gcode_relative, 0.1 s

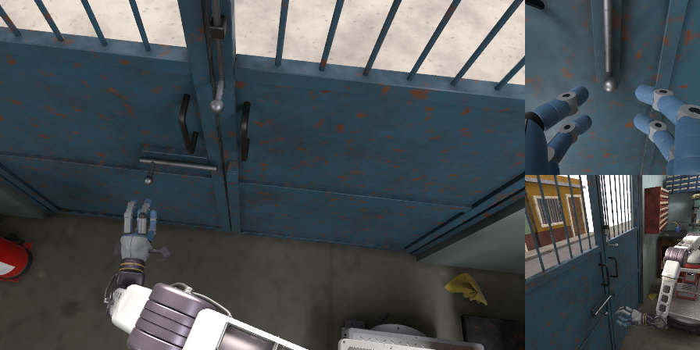R 899 -404 755, 10 -99 -10, -2 9 -100, 50, tips 19 -33 147, 18 33 147, -18 32 147, -18 -33 147. Camera 572 -89 1725, 1 -43 -90, -99 -11 4

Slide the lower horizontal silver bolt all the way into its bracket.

G91 G1 X1.3 Y-7.4 Z-0.4 A0.0 B0.0 C0.0 S44.1
M100 (thumb) 0.0 3.0 0.0
M100 (index) 0.0 -3.0 0.0
M100 (middle) 0.0 -3.2 0.0
M100 (ring) 0.0 3.2 0.0
